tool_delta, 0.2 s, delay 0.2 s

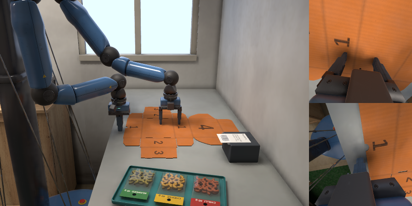R -160 550 1205, 1 100 0, 100 -1 0, 0. L 78 554 1289, 0 100 0, -100 0 0, 80. Base. Camera 568, 0 33 94, 100 0 0

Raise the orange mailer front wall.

R499515506500500500501 L501502514500500499500 B500500500
